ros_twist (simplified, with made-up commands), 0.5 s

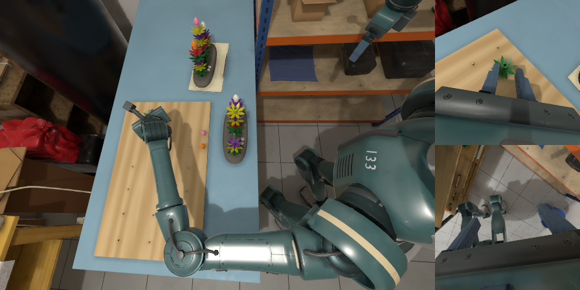R 307 -282 200, 0 0 -100, 0 -100 0, 110. L 687 330 74, 76 -9 -64, -12 -99 0, 30. Base. Camera 234 335 681, 30 -17 -94, -68 -73 -9

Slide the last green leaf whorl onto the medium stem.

right_twist: {linear: {x: 0.000, y: 0.000, z: 0.000}, angular: {x: 0.00, y: 0.00, z: 0.00}}
right_gripper: {position: 0.110}
left_twist: {linear: {x: 0.011, y: 0.003, z: -0.004}, angular: {x: -0.01, y: 0.01, z: 0.05}}
left_gripper: {position: 0.030}
cmd_vel: {linear: {x: 0.000, y: 0.000}, angular: {z: 0.000}}
